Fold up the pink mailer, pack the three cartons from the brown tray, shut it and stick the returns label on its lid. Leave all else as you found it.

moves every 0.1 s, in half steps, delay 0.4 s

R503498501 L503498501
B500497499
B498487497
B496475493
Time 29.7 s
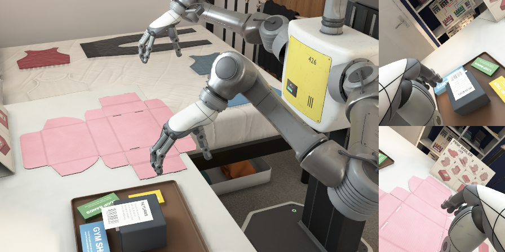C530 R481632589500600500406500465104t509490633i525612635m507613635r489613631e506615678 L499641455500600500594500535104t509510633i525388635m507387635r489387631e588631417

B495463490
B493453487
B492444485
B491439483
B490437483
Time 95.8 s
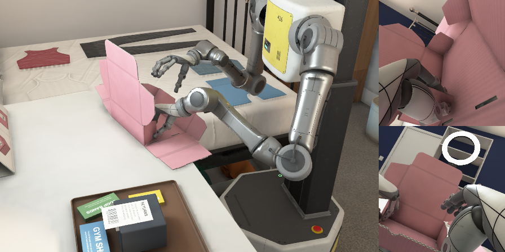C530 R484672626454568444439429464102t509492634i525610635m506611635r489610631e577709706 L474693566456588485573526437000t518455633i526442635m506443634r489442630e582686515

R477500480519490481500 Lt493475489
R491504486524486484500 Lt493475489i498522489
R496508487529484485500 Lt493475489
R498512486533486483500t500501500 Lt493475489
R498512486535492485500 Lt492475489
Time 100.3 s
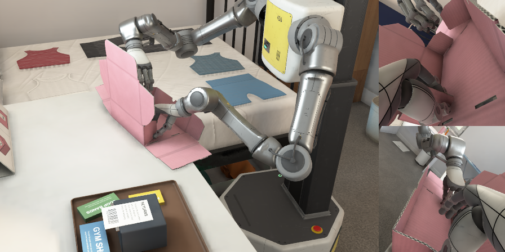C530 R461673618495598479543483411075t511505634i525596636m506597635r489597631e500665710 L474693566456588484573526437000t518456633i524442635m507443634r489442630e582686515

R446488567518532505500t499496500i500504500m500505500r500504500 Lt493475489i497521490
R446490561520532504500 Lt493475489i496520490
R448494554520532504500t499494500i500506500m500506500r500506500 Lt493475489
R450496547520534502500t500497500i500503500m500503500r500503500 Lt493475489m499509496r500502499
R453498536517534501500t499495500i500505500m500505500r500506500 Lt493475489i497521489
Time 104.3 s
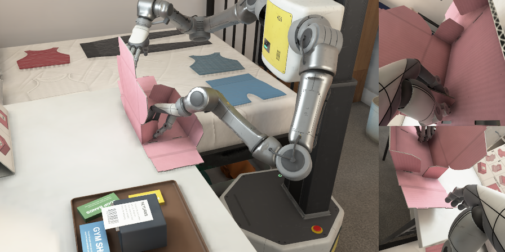C530 R456672675492599508466505406104t507474626i525627625m507628626r488629622e517660747 L474693567456588485573526436000t517457633i526444634m508442635r488439631e582686515

R544524520491498497500e561516514 Lt495474489i494513494
R514508504 Lt495473488m499508496
Lt495474488i495515492r500507496
Lt495474489
Lt495474489
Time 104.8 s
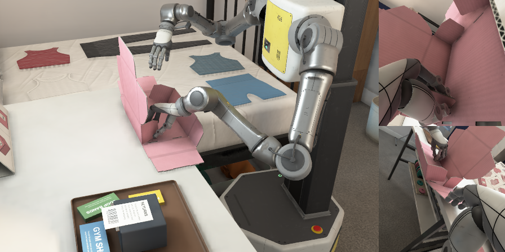C530 R478680687492599488472486405104t507474625i525629624m507629625r488630621e549670762 L474693567456588485573526437000t517457634i527445634m508443634r489440630e582686515

Lt495474489
R501500497 Lt495474489r500507497
Lt495474489
R501498497 Lt495474489
R501498497 Lt495474489
Lt495474489
R501500497 Lt495475489
R499524498490500507500 Lt495475489r499507496
R498554501476502516500t500498499 Lt495475489i495516492
R498574501469504522500i500501499r500501499 Lt495475489
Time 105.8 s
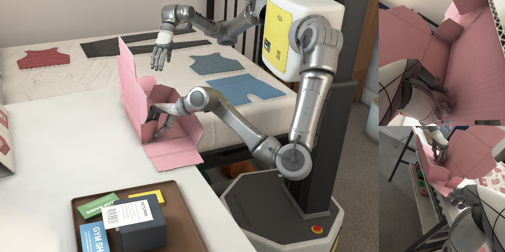C530 R478681687493599488472486405104t507474625i525629624m507629625r488630621e551670762 L474693567456588484573525436000t517457633i527444634m508442635r490439630e582686515

R496576499472506524500 Lt495474489i494515493
R491564497477504520500 Lt496473489i492513494
R487548492483502514500e532540461 Lt496473488
R481530472490502507500 Lt496474489i494516492
R477512453 Lt495475489i497518491
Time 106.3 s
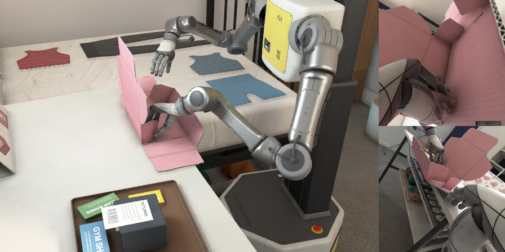C530 R477693686481594471474467409104t507473625i525629624m507629625r488630620e563679758 L474693567456588485573526437000t517458634i529446634m508443634r489440629e582686515

R481502439 Lt495475489
R489498432t500499500i500498501m500499500r500499501 Lt495475489
R500486439500502500500t500499500 Lt495475489i495516492
R508470453499504498500t500501501i500499501m500499501 Lt496475489
R512448465496506495500t501504501i500497503m500497503r500496503 Lt496474489
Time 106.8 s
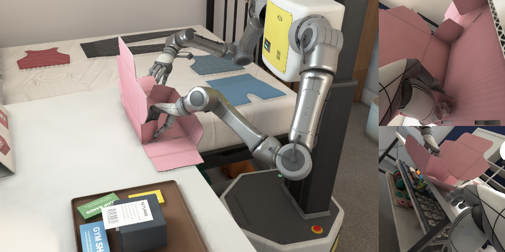C530 R472702679473588461475455414104t507473625i525630623m507629625r488631620e570689748 L474693567456588485573525436000t517456633i525444635m508442635r488439629e582686515

R513430469493508492500t499504502i500498501m500499500r500495504e478506484 Lt496474489i493514493
R514428464493510492500t499513505i500493503m500496501e476510478 Lt496474489
R514438458494510494500t499521506i500489504m500494501r500496503e475512472 Lt496474489i492514493
R513446450494508495500t499523506i500488505m500493503e474514464 Lt496473488
R514452443492510496500t498521504i499489504m500494502r500497502 Lt496474489i493516492
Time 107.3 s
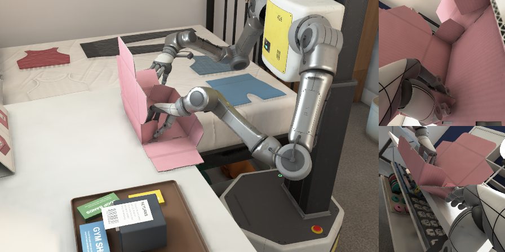C530 R473694666474588461471454416104t507475626i525627626m506627626r488628622e564693742 L474693567456588485573526437000t517457634i529445634m508443635r488439629e582686515

R515458441492512496500t498514501i500491504m500493504r500497501 Lt496475489i499519491
R517464442491514497500t498506499i500496502m500495503r500494503 Lt496475489i498518491
R515472453489514497500t497481495i501504501m500499504 Lt496475489i494516491
R511482467487514500500t497480496i501508499r500497502e511516469 Lt496475489i496518491
R502482474490518501500i501509499e490470560 Lt496475489i498518491
